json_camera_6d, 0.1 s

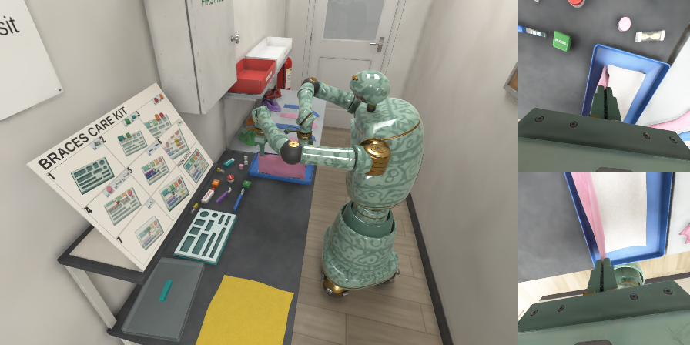R 211 -68 1354, 0 81 59, 24 -58 78, 2. L 17 -96 1389, 2 80 60, 22 -59 77, 2. Base. Camera 887, 0 -80 -60
{"right": {"position": [0.211, -0.068, 1.354], "rotation": [-0.971, -0.138, 0.194, 0.239, -0.575, 0.782], "gripper": 0.002}, "left": {"position": [0.017, -0.096, 1.389], "rotation": [-0.974, -0.119, 0.191, 0.224, -0.593, 0.773], "gripper": 0.002}, "base": [0.000, 0.000, 0.000]}

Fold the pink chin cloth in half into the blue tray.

{"right": {"position": [0.213, -0.063, 1.370], "rotation": [-0.971, -0.137, 0.195, 0.238, -0.561, 0.793], "gripper": 0.000}, "left": {"position": [0.019, -0.091, 1.406], "rotation": [-0.975, -0.125, 0.186, 0.224, -0.572, 0.789], "gripper": 0.002}, "base": [0.000, 0.000, 0.000]}
